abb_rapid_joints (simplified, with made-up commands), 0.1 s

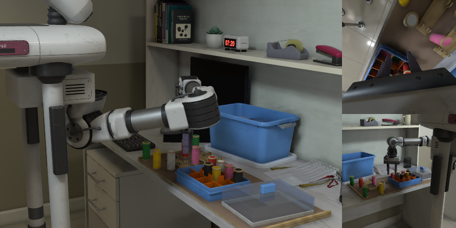R joints 53 103 -82 123 -75 90 -65, 633 66 113, 1 0 -100, 71 71 1, 41. Torso joints 524. Base. Camera -170 -1272 579, 47 86 -22, 88 -48 1
MoveAbsJ [53.5,102.6,-81.8,122.7,-75.4,89.7,-64.9], v10, fine, tool0;
g_MoveTo 41.1;
Set_torso [523.8];
Set_base [0.0,0.0,0.0];

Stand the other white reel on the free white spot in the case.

MoveAbsJ [46.7,103.5,-82.5,122.7,-74.9,88.6,-58.3], v300, fine, tool0;
